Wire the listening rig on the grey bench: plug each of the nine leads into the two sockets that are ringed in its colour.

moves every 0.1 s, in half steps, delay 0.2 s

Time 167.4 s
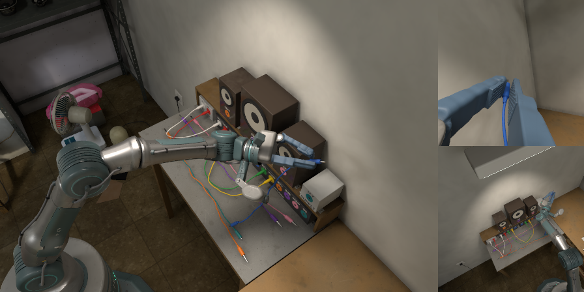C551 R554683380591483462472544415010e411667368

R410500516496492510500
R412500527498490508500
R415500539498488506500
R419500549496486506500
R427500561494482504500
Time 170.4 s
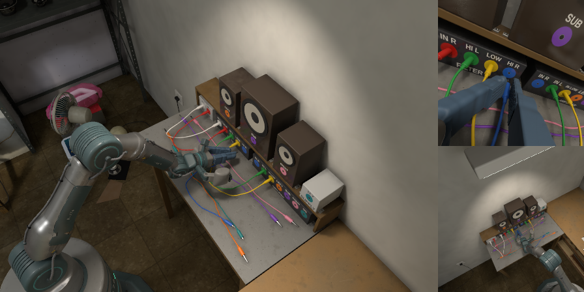C551 R506778462583535544551486415010e410679395

hold
hold
R508496500
R516494502500498500500
R520498506
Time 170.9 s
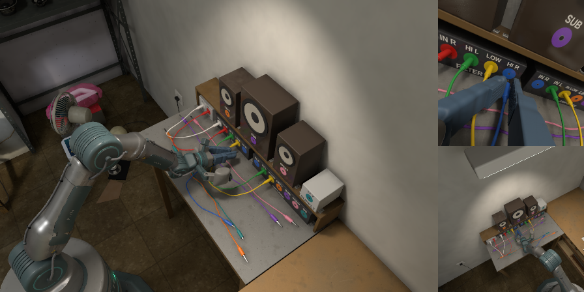C551 R506778462583535544551487415010e411679395

R518500508
R514502508
R512502506
R510502504
R508500504
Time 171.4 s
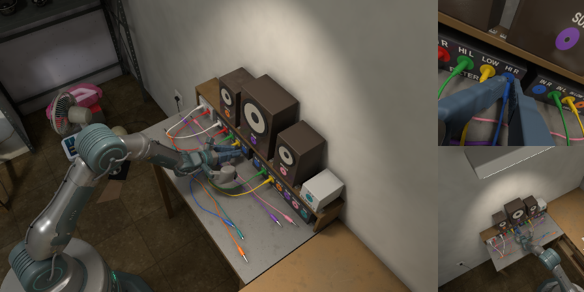C551 R511779465582535544551486415010e413682395

R506496504
R506496502
hold
R502494500
hold
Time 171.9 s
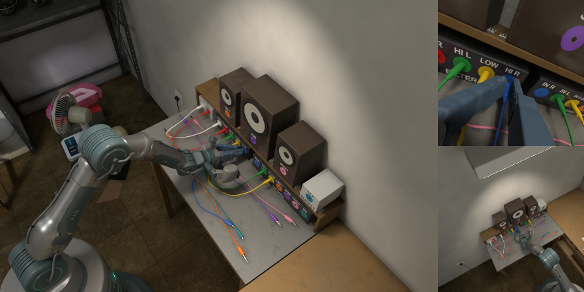C551 R513780466582535544551487415010e414683396

hold
R508494504
R514494508
R516494508
R516494508
R518494510
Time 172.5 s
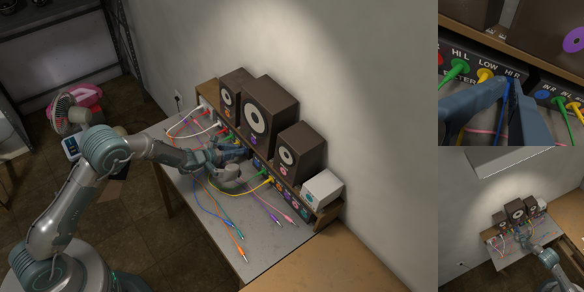C551 R514779467582536544551486415010e415684396

R516494508
hold
hold
R516492508
R518492510
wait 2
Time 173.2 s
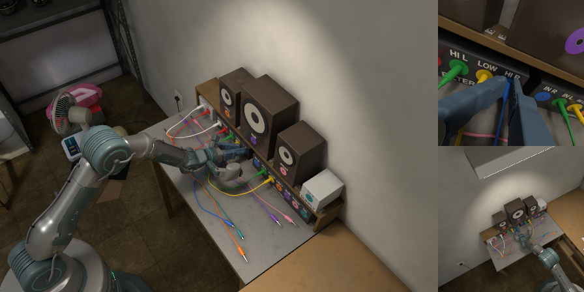C551 R515780468582537544552486415010e415685397

R508490504
R500488498502502496510
R498488498502502496509
hold
R500490498502500498500
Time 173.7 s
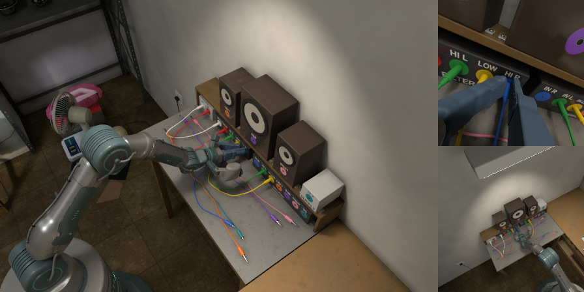C551 R515780468582537544551486415009e415684397

hold
hold
hold
hold
R488490488
R476484476500502500500
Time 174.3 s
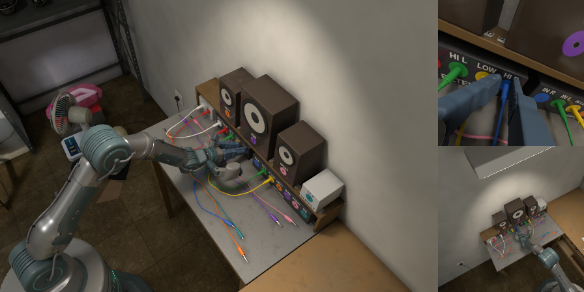C551 R515779468583535544551486415019e415684397

R465478447500514500500
R459476419500530500528
R458480395500546500500
R460488383498556500500
R464494377498560502500
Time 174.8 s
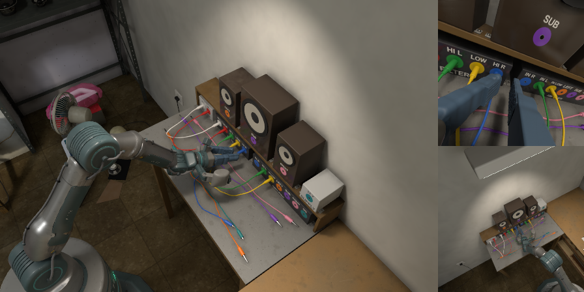C551 R508774454588535531538487408022e409677393

R466496377498560502500
R468498377498560502500
R468500379500562500500
R470504379500562500500
R472506384498560502500
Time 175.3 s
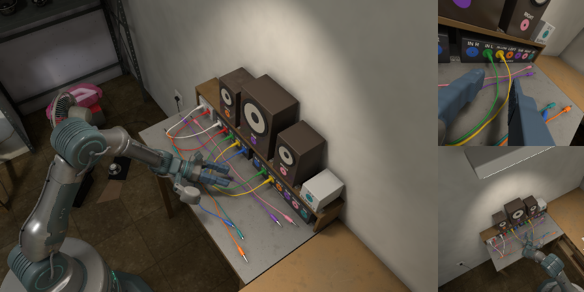C551 R498773422591536482486486402047e402672393

R478510392498556502500
R484514406500550500500
R493518432500532500500
R501516460500514500500
R502508482
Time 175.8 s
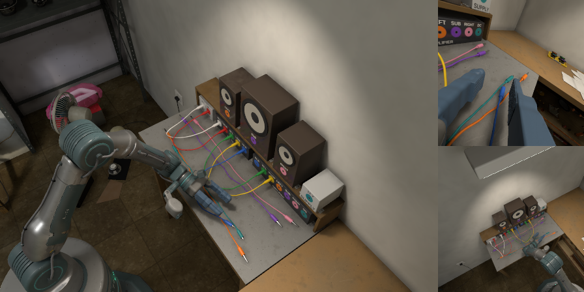C551 R493777395572537441441486420047e406675394

R500502492500502500500
hold
hold
R510504498502498498472
R518512496504496496500
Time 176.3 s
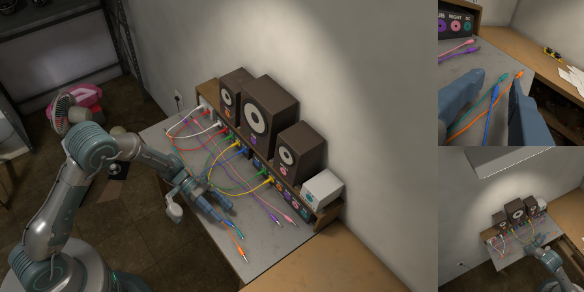C551 R493779391570537439439486422047e408677393

R522526496508494496500
R518534496508492494500
R510534496506494496500
R504526498502498498513
R500512498
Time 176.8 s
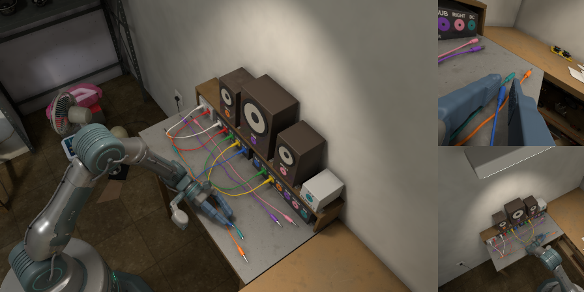C551 R498784391573537443442492419019e412680394

hold
R500502500
R502504500500500502516
R498504496
R494504492500498502511
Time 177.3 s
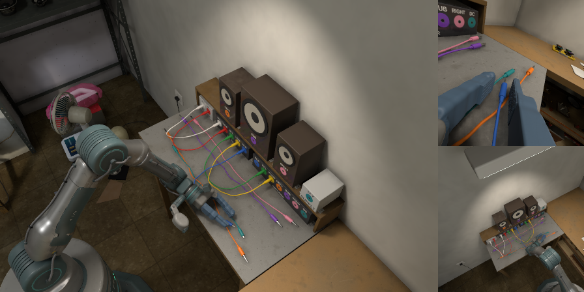C551 R498788391574537444442493419032e414682395

R492504490
R492504490
R490504490
R490502492
R492494494
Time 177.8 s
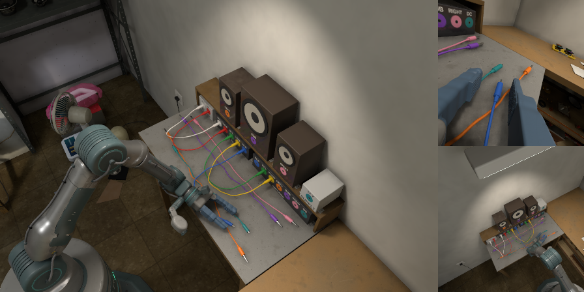C551 R497788389575537445442495419051e413681394

R490482498
R488466506
R486456516498500502496
R486464518
R488478514
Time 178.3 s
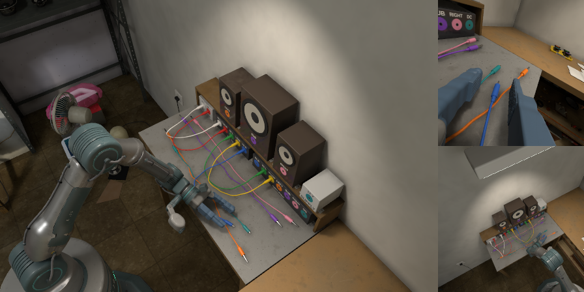C551 R495783389574537444442493418051e411678393

R492490506
hold
hold
R500498498
hold
hold
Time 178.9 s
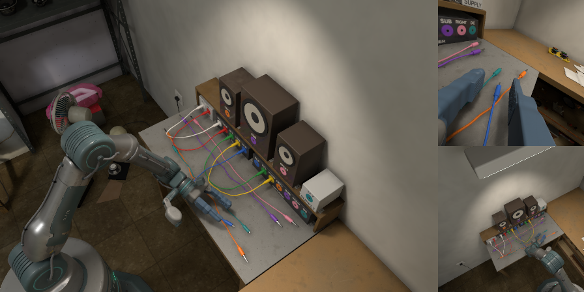C551 R493779392574537444442492419047e407675392

hold
R494488502
R490482504496500502500
R490484504492500506500
R496494500492500506500
R504504494496500504500
R508512490
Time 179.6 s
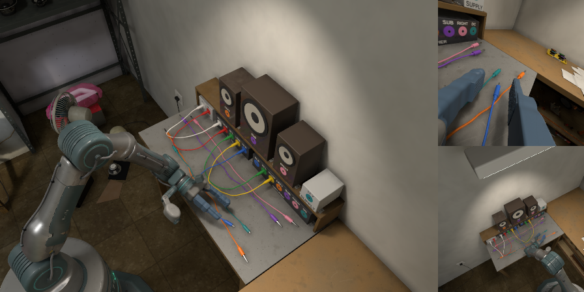C551 R491777393573537443443489419047e406674392

R506508492
hold
R500496498
hold
R502498498500500500474
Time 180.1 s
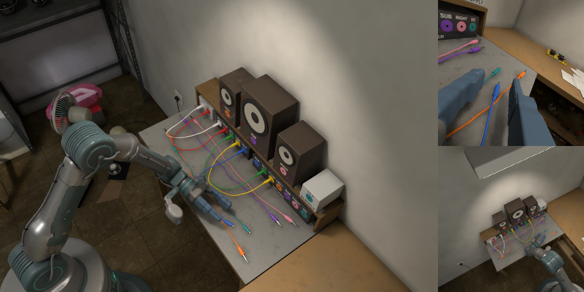C551 R493779392573537442443486419047e407676393

R510502494500494500500
R522508490500486500500
R526520490500478498500
R522530492500474498500
R514532496500482500500
R504530498
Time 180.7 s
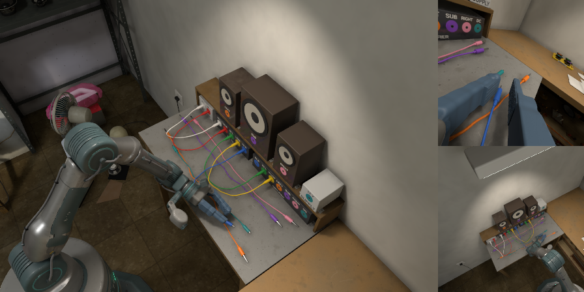C551 R497781391578537449451486414021e410676391

R502524500
R502514502
R500506502
R500506500500500502480
hold
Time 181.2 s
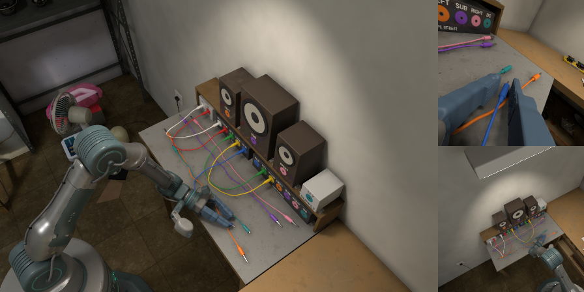C551 R499788391582536455457486411020e414680392

hold
hold
hold
hold
hold
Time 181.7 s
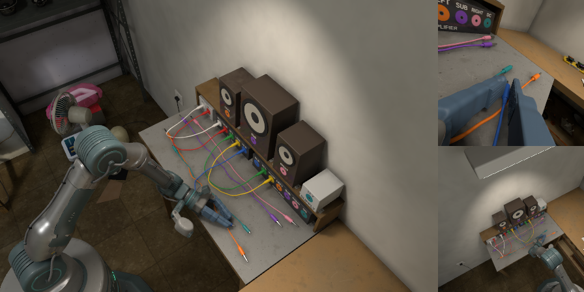C551 R500788391582536455457486411010e414680392

hold
R498490500
R500476502502498500500
R504452516500492500500
R505436530498484500500
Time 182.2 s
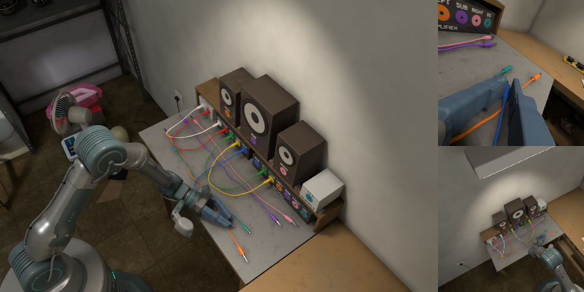C551 R500788391582537455458485411010e413680392

R511442554494468500500
R517460574490454500500
R521476584490448500500
R521486588490446498500
R520494590490444496500
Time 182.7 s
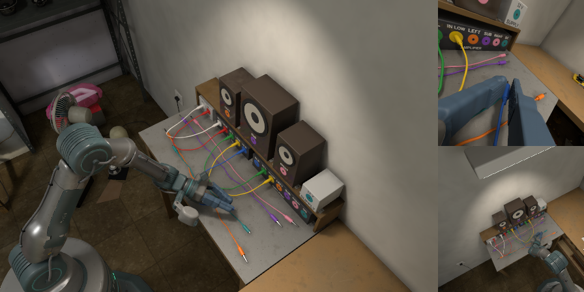C551 R502776403590535473479481404010e406672387

R520500590490444496500
R524504590490444494500
R526506592492446494500
R533510587494452494500
R537510577496460496500
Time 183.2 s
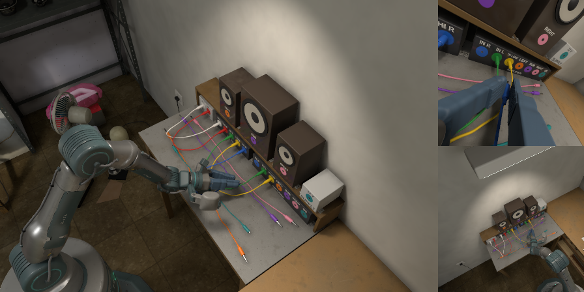C551 R508774425594532512522472407010e409673386

R533510553498476498500
R524506528
R512500510
hold
hold
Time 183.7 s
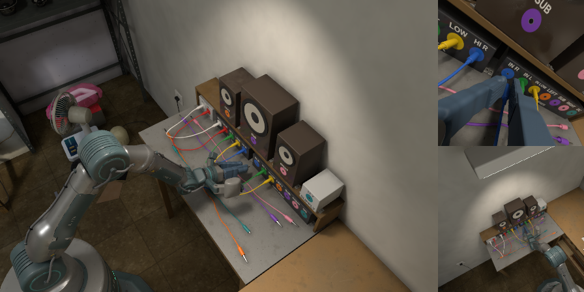C551 R517778445586530541550466420010e417679387

hold
R506496502
R514494506
R518496508500498500500
R518500508
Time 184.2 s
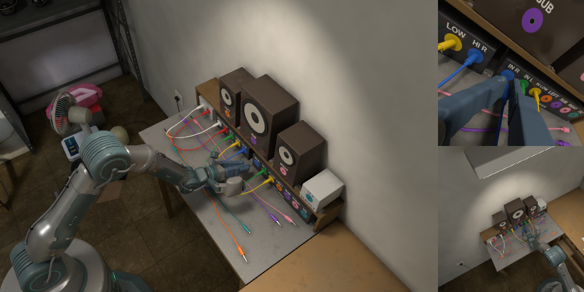C551 R519778446586530541550466420010e418680387

R514504508
R512502506
R510502506
R508500504
R506498504
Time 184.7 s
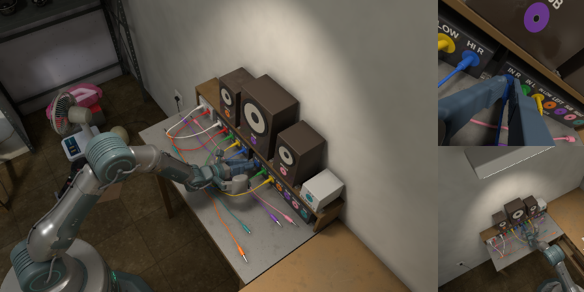C551 R523779449586530542551466421010e420683388

R506496502
hold
hold
R508494504
R514494508
R516494508
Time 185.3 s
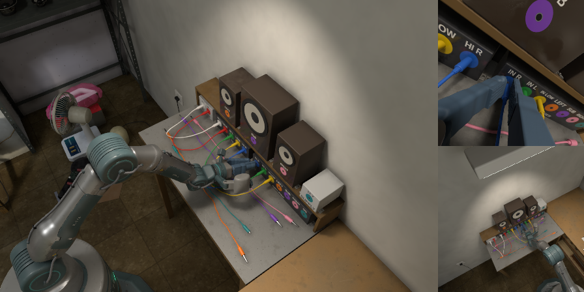C551 R524779450586531542551466421010e421684389

R516494508
R518494510
R516494508
hold
R512492506
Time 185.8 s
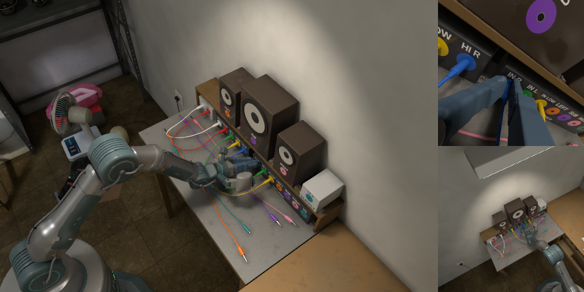C551 R527779451585532541551466421010e422685389

hold
hold
R514492508
R516492508
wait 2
R508490504
R502488498502500496510
R500488498502500496509
hold
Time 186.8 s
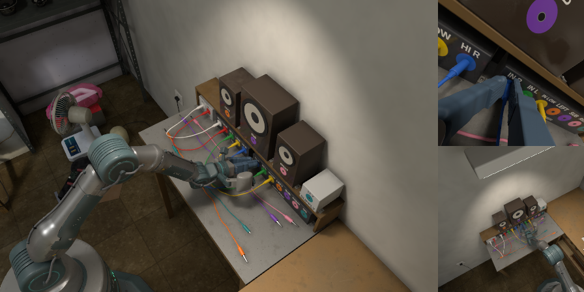C551 R527779451585532541551466421009e422685389

hold
hold
hold
hold
hold
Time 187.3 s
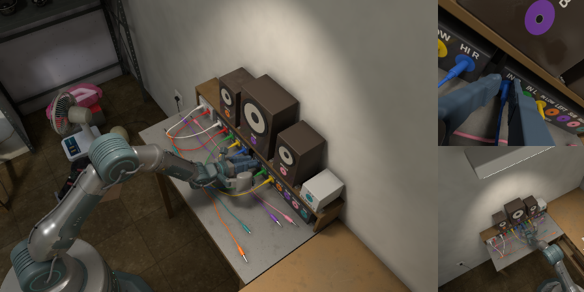C551 R527778451586531542551466421019e421685389

R492486494
R484474486500502500500
R479460466502512502500
R481452446506522504528
R491458432508536506500
R501474424512548506500
